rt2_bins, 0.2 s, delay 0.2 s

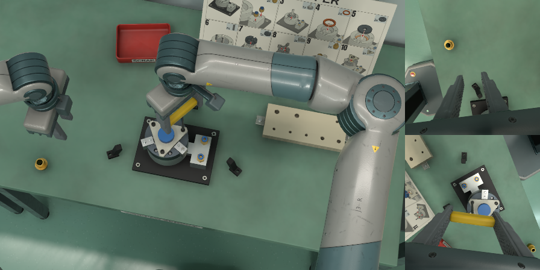R 535 46 212, -1 0 -100, -76 65 0, 79. L 495 304 159, 0 0 -100, 100 -8 0, 36. Base. Camera 119 -40 1328, 32 3 -95, 13 -99 1

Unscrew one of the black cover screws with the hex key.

0 128 128 128 127 129 42 118 128 128 128 128 128 128 184 128 128 128
